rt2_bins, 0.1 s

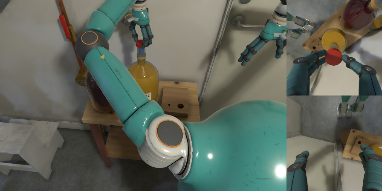R 373 -233 381, 0 0 -100, 0 100 0, 126, tips 0 -75 146, 12 74 147, -12 74 147. L 584 193 379, 0 -1 -100, 87 50 0, 38, tips 0 28 145, 12 -27 147, -12 -28 147. Base. Camera -145 315 867, 65 -11 -75, -19 -98 -2

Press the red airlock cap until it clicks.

0 128 128 128 128 128 128 0 128 128 128 128 128 128 128 128 128 128 128 128 128 128 128 176 128 130 129 128 126 128 128 126 128 128 128 128
